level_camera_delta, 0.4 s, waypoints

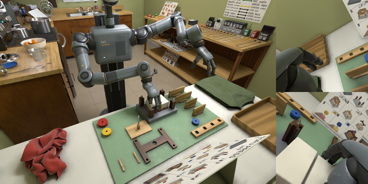R 93 588 668, -1 100 0, 47 1 -88, 72, tips 17 2 124, 28 91 124, 6 91 124, -13 41 60. L 377 418 770, 0 100 0, -68 0 73, 96, tips 17 13 122, 29 -106 123, 6 -107 125, -13 -40 66. Camera 672, 0 60 80, 100 0 0

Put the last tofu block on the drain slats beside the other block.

R500500500500500500524t500486499i501511501m500515501r500499505 L500501501t500500500i501500499m500500500r500500500
